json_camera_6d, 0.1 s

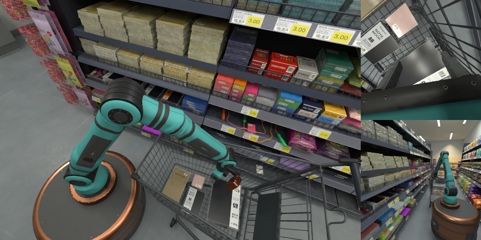R 216 329 970, -4 65 76, 65 -56 51, 85. Base. Camera 1497, 4 -64 -76
{"arm": {"position": [0.216, 0.329, 0.970], "rotation": [-0.756, -0.521, 0.396, 0.653, -0.559, 0.511], "gripper": 0.085}, "base": [0.000, 0.000, 0.000]}

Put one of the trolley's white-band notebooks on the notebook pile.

{"arm": {"position": [0.215, 0.366, 1.018], "rotation": [-0.756, -0.520, 0.398, 0.654, -0.560, 0.509], "gripper": 0.085}, "base": [0.000, 0.000, 0.000]}
